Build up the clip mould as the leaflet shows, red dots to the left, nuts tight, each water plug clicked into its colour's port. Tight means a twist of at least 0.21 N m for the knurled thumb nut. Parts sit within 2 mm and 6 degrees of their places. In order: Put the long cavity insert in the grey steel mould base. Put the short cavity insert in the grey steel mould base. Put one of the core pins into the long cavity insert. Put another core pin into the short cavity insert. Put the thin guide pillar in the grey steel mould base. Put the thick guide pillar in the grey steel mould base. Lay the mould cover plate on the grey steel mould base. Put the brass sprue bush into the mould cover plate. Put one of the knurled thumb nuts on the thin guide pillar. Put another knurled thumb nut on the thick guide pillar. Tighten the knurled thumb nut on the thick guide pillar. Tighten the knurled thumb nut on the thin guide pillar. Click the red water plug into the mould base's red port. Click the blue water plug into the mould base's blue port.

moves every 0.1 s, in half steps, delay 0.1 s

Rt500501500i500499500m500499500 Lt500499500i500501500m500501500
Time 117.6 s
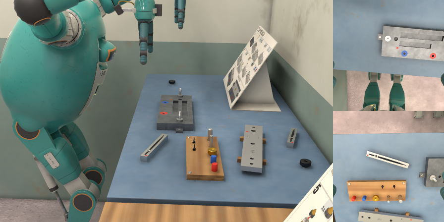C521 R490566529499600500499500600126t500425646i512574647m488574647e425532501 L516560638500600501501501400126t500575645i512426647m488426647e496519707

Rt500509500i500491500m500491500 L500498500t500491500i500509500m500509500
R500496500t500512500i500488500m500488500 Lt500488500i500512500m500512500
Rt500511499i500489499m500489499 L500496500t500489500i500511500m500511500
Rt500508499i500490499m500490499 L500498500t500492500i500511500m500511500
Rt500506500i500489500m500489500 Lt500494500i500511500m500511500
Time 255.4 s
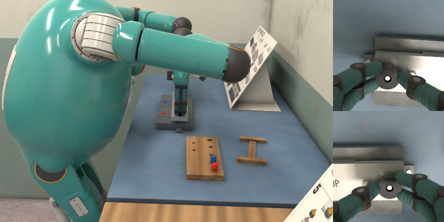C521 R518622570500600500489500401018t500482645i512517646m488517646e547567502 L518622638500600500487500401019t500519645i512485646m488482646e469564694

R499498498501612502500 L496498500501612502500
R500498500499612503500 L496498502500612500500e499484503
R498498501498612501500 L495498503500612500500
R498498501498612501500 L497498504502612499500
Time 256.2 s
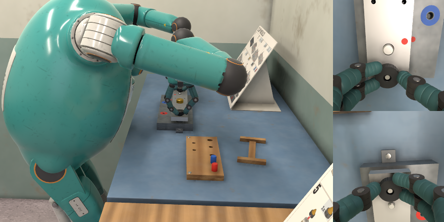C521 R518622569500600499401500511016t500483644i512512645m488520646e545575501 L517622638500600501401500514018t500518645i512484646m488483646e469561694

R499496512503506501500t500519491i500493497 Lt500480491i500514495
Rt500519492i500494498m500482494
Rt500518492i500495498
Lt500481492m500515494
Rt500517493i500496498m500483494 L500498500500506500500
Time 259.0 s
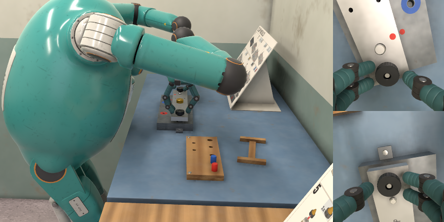C521 R518621570500600501401500516035t500473645i512525647m488525646e545575501 L517622639500600501408499539034t500526645i512476646m488475646e469560694

R500478500e509472505 L500480500
R497460499e516440506 L500464500
R499468498e515422504 L500472500
R498488501e512416501
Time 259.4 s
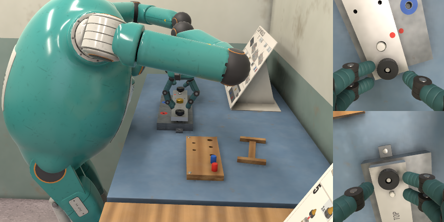C521 R518616570500600501401500516035t500473645i512525647m488525646e547569502 L517617639500600501408500539034t500526645i512476646m488475646e469558694

Re508412503
R500500500e503412507
R500500500498500501500e500414509
R499500498e494414514
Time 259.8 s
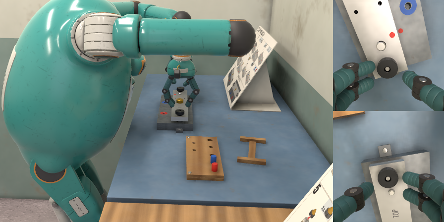C521 R518615570500600501401500516035t500473645i512525647m488525646e549550503 L517617639500600501408499539034t500526645i512476646m488475646e469557694

Re490414516
R500500500500498500500e485416520
R500500500e482418522
Re477422527
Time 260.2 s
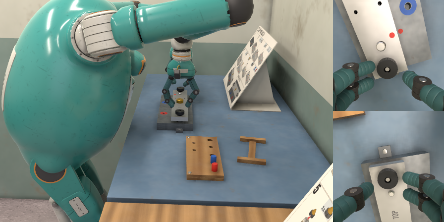C521 R518616570500600500401500516035t500473645i512525647m488525646e547532507 L517617638500600501408499539034t500526645i512476646m488475646e469558694

R499502498e473426531
Re469430533
Re464428535
R499500498i500499500e463436538
